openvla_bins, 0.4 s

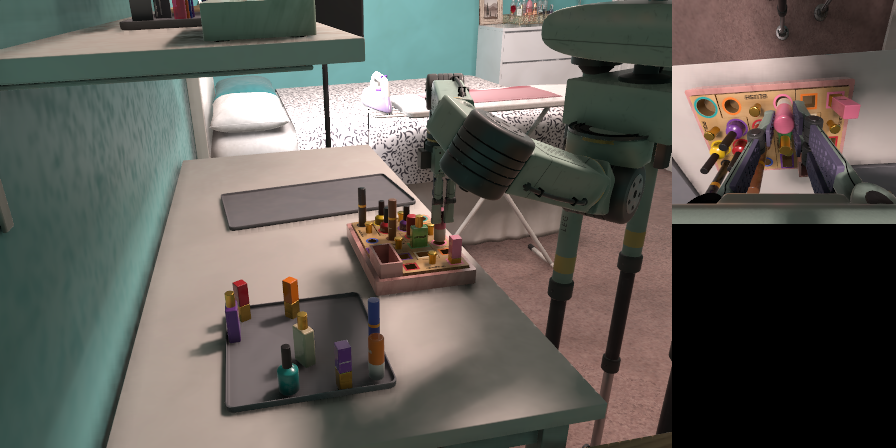R 216 -25 1141, 4 92 39, 11 38 -92, 22. Base. Camera 1344, -4 -92 -39

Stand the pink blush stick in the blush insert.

129 129 130 129 127 129 26 128 128 128
